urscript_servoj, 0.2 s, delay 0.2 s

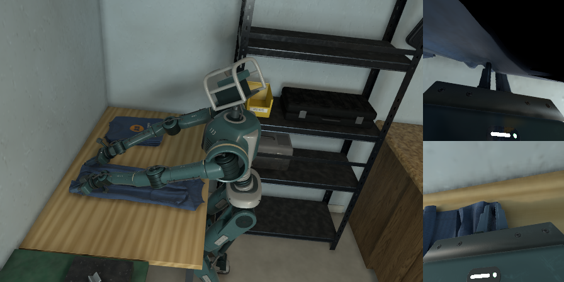R joints 71 -2 -115 18 52 -15 -117, 775 -108 819, 83 7 -55, 9 -100 1, 10. L joints 68 1 -98 23 33 -18 -116, 772 107 819, 84 -8 -54, 10 100 0, 11. Torso joints 390. Base. Camera 136 1362 2025, -1 -83 -55, -99 -5 9
servoj([1.2385, -0.0333, -2.0038, 0.3172, 0.8995, -0.2696, -2.0479]) # right
rq_move(231) # right
servoj([1.1938, 0.0194, -1.7181, 0.3991, 0.5834, -0.3217, -2.0201]) # left
rq_move(229) # left
set_torso([0.390])
set_base([0.000, 0.000, 0.0000])

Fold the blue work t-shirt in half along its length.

servoj([1.2301, -0.0509, -1.9994, 0.2917, 0.9142, -0.2689, -2.0645]) # right
servoj([1.1899, -0.0016, -1.7185, 0.3655, 0.6217, -0.3156, -2.0576]) # left
rq_move(231) # left
set_base([0.000, 0.000, 0.0001])
